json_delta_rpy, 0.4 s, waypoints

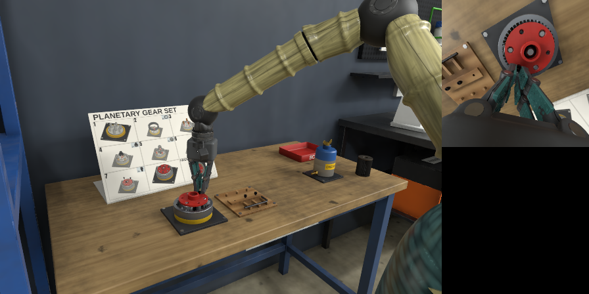R 772 -71 80, 0 1 -100, 73 68 1, 8. Base. Camera 66 376 473, 77 -56 -31, -58 -81 3

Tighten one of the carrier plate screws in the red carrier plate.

{"arm": {"position": {"x": -19.1, "y": -4.9, "z": 0.7}, "rotation": {"roll": -0.8, "pitch": 0.2, "yaw": -53.8}, "grip": 0.00}, "base": {"forward": 0.2, "left": 0.0, "turn_left": 0.0}}
